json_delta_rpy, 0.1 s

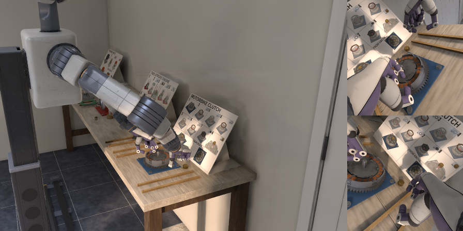R 494 -203 847, 1 16 -99, 88 46 9, 20, tips 17 22 106, 17 71 108, 6 43 74, -10 40 66, -22 39 60. L 426 -29 830, 0 -17 -99, -88 47 -8, 12, tips 18 -27 106, 18 -65 108, 7 -44 64, -10 -41 58, -22 -41 52. Base. Camera -127 -1387 1570, 43 84 -35, 89 -45 1

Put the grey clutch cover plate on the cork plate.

{"right": {"position": {"x": 16.5, "y": 11.3, "z": -7.8}, "rotation": {"roll": -0.6, "pitch": 1.0, "yaw": -0.3}}, "left": {"position": {"x": 5.3, "y": 15.6, "z": 7.6}, "rotation": {"roll": 0.3, "pitch": 0.2, "yaw": 1.3}, "grip": 0.25, "thumb": {"thumb_x": 0.0, "thumb_y": 1.2, "thumb_z": 0.5}, "middle": {"middle_x": 0.0, "middle_y": 0.2, "middle_z": 2.0}}}
